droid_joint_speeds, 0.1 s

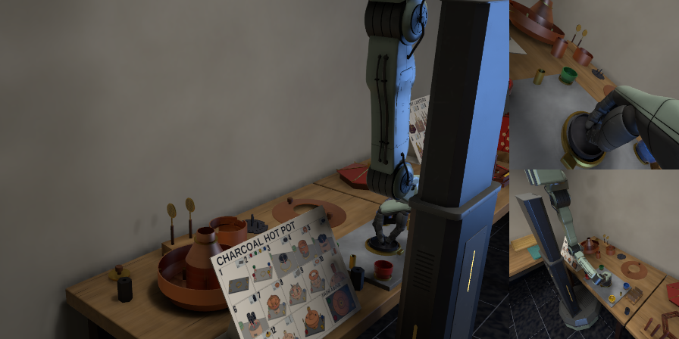R joints 94 2 77 43 -96 -110, 201 -312 51, 15 6 -99, 96 24 16, 0, tips 19 46 148, 31 65 150, 8 65 149, -14 51 68. Torso joints 794. Base. Camera -568 1226 872, 62 -71 -34, -75 -66 2

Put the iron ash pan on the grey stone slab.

[-0.01, 0.02, -0.07, 0.00, 0.04, -0.03, 1.00, 0.000, 0.000, 0.000, 0.000, 0.000, 0.000, 0.000, 0.000, 0.000, 0.000, 0.000, 0.000, 0.000, 0.000, 0.000, 0.00]
